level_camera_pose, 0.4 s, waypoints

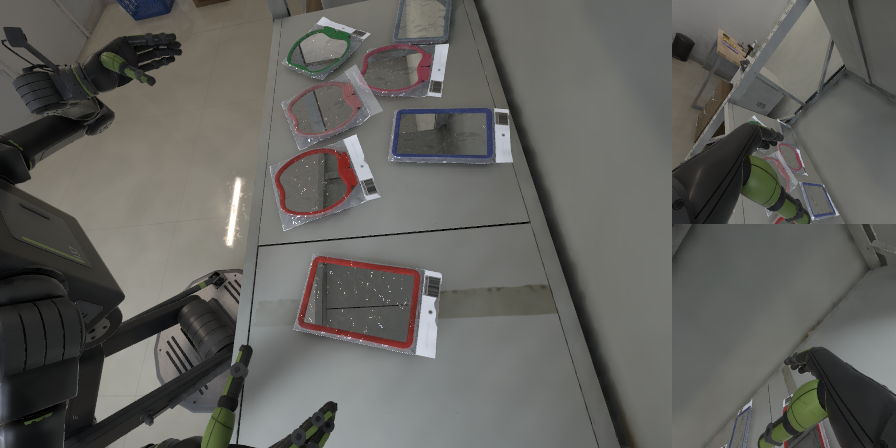R -141 408 9, 50 14 86, 84 17 -52, 96, tips 15 -12 123, 21 106 124, 4 106 125, -13 107 122, -28 104 102. L -415 357 573, 97 20 -13, -13 -3 -99, 96, tips 15 12 123, 21 -106 124, 4 -106 125, -13 -107 122, -28 -104 102. Camera 648, -17 88 45, 98 19 0
R465602252550514586584517448096t500500500i500500500m500500500r500500500l500500500 L396589393597520487487497401096t500500500i500500500m500500500r500500500l500500500

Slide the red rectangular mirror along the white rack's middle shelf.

R465604254548517586585515449096
